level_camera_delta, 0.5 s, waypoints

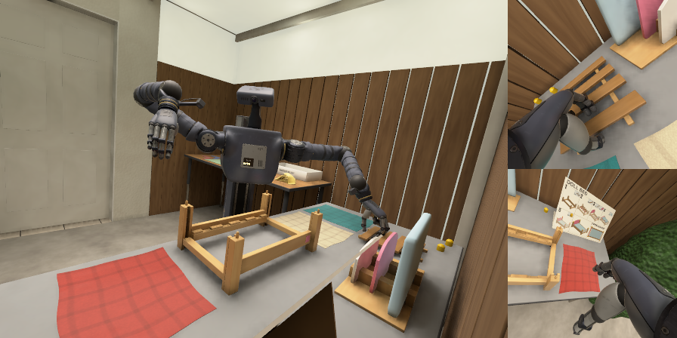R -257 97 712, 0 100 0, 24 0 -97, 96, tips 15 -12 123, 21 106 124, 4 106 125, -13 107 122, -28 104 102. L 572 366 952, 0 100 0, -71 0 70, 45, tips 15 -17 124, 24 -77 125, 6 -77 125, -10 -40 67, -21 -39 60. Base. Camera 390, 2 16 99, 99 -13 0

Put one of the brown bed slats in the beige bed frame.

R501500499 L500504500501500501491t500495500i500505500m500504501r500500500l500500500 B501500500
